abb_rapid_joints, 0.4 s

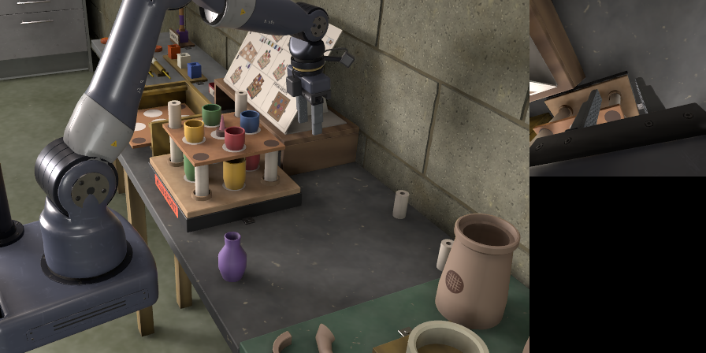R joints -4 35 71 -1 68 13, 582 33 197, 11 -1 -99, -15 -99 0, 55. Torso joints 431. Base. Camera -187 -949 760, 48 72 -49, 84 -54 3
MoveAbsJ [-4.1,34.9,71.2,-1.3,67.8,12.9], vmax, fine, tool0;
g_MoveTo 55.0;
Set_torso [431.3];
Set_base [0.0,0.0,0.0];

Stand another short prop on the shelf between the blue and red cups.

MoveAbsJ [3.3,44.8,60.1,-0.6,66.4,5.3], vmax, fine, tool0;
Set_base [0.0,0.1,0.0];
